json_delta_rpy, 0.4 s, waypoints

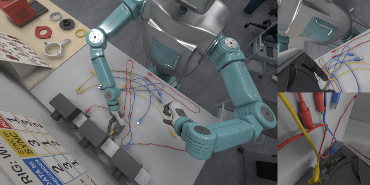R 682 43 41, 85 4 -53, -13 98 -13, 13, tips 15 27 125, 15 66 126, 6 44 75. L 485 208 253, 18 -25 -95, 81 58 0, 12, tips 15 -28 124, 15 -66 126, 6 -43 74. Base. Camera 659 174 809, -31 -20 -93, -62 78 4

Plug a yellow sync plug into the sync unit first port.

{"right": {"position": {"x": -15.3, "y": -7.5, "z": -14.6}, "rotation": {"roll": 5.3, "pitch": 0.9, "yaw": -4.1}, "thumb": {"thumb_x": -0.1, "thumb_y": 0.9, "thumb_z": -0.3}, "index": {"index_x": -0.4, "index_y": 0.1, "index_z": -0.1}, "middle": {"middle_x": -0.1, "middle_y": -0.1, "middle_z": 0.0}}, "left": {"position": {"x": 0.6, "y": -0.4, "z": -0.4}, "thumb": {"thumb_x": 0.1, "thumb_y": 0.2, "thumb_z": -0.3}, "index": {"index_x": -0.1, "index_y": -0.3, "index_z": -0.2}, "middle": {"middle_x": 0.3, "middle_y": -0.9, "middle_z": -0.3}}}
